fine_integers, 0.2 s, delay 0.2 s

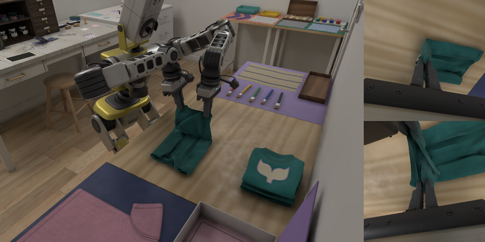R 344 -35 133, 18 14 -97, 24 -97 -9, 6. L 451 -5 133, -1 -3 -100, 25 -97 3, 6. Base. Camera 951 -683 660, -56 61 -56, 73 68 1
34394,-3517,13335,-29876,-3581,-2950,591,45124,-498,13282,30845,3857,-219,642,0,0,0

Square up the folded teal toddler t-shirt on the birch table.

35436,-7390,13467,-29695,-3558,-2929,571,46227,-4375,13398,30812,3711,-126,575,-1,-2,-6
